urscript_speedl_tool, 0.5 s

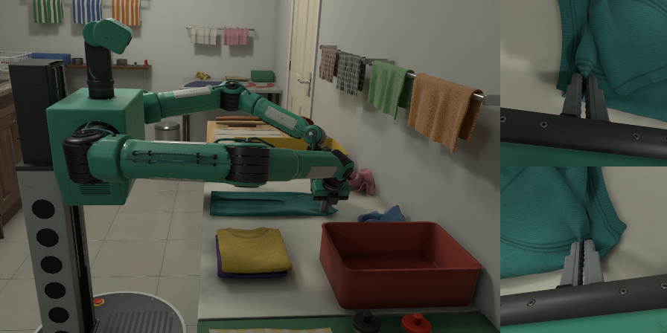R 263 592 1232, -3 90 43, 100 -1 9, 4. L 256 591 1358, 5 90 -42, -100 1 -9, 6. Base. Camera 610, 1 34 94, 100 -3 0

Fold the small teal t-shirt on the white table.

speedl(in_tool([0.013, -0.008, -0.030, -0.02, 0.01, -0.01]), a=5) # right
rq_move(246) # right
speedl(in_tool([0.015, 0.010, -0.030, 0.03, 0.00, 0.01]), a=5) # left
rq_move(245) # left
set_base([0.000, 0.000, 0.000])
